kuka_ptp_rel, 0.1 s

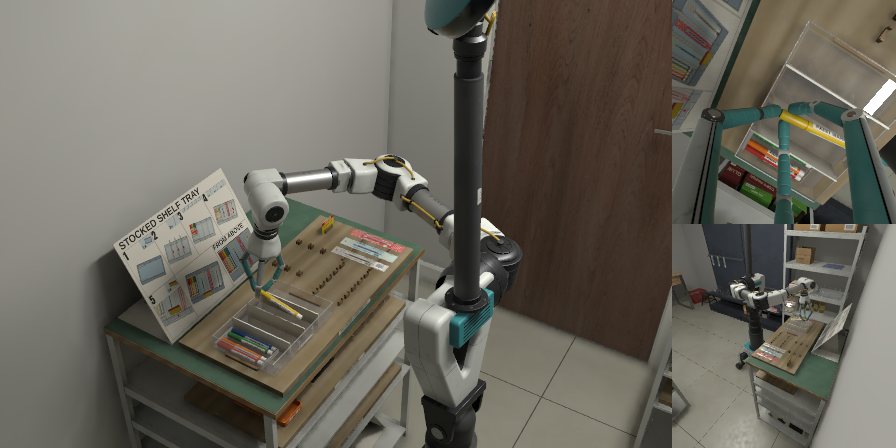R joints 100 19 -82 87 -96 95 59, 577 41 117, 18 1 -98, -98 -13 -18, 11, tips 0 -10 199, 11 6 199, -11 6 199. Torso joints 284. Base. Camera -610 1147 1491, 52 -62 -59, -77 -64 0

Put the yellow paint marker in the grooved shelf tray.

PTP_REL {A1 0.48, A2 -3.46, A3 -0.21, A4 -2.32, A5 -0.71, A6 -0.38, A7 1.10}
GRIP(0.0)
